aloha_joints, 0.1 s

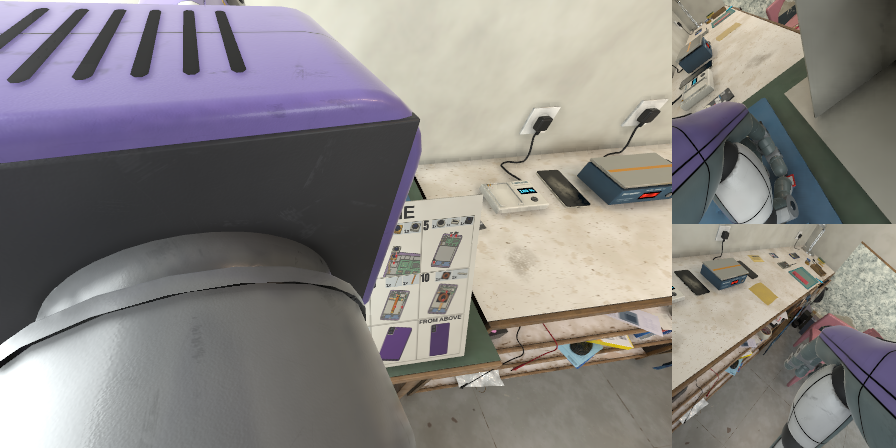R joints 123 25 -68 125 -97 110 -84, 355 -11 1266, 0 0 -100, 100 0 0, 96, tips 15 -12 123, 21 106 124, 4 106 125, -13 107 122. L joints 10 104 -62 118 103 14 -22, 246 396 872, -1 -5 -100, -95 31 -1, 0, tips 18 -38 106, 19 -56 108, 6 -44 73, -10 -40 66. Torso joints 508. Base. Head 70 50. Camera 65 73 1398, 22 61 -76, 94 -34 0
[0.175, 1.816, -1.081, 2.057, 1.796, 0.251, -0.392, 0.00, 0.018, -0.038, 0.106, 0.019, -0.056, 0.108, 0.006, -0.044, 0.073, -0.010, -0.040, 0.066, 2.138, 0.433, -1.192, 2.184, -1.697, 1.929, -1.471, 1.00, 0.015, -0.012, 0.123, 0.021, 0.106, 0.124, 0.004, 0.106, 0.125, -0.013, 0.107, 0.122, 0.508, 0.000, 0.000, 0.000, 1.226, 0.867]

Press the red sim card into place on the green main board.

[0.180, 1.816, -1.077, 2.052, 1.762, 0.228, -0.369, 0.02, 0.018, -0.033, 0.106, 0.018, -0.061, 0.108, 0.006, -0.043, 0.074, -0.010, -0.040, 0.066, 2.138, 0.433, -1.192, 2.184, -1.697, 1.929, -1.471, 1.00, 0.015, -0.012, 0.123, 0.021, 0.106, 0.124, 0.004, 0.106, 0.125, -0.013, 0.107, 0.122, 0.508, 0.000, 0.000, 0.000, 1.225, 0.867]
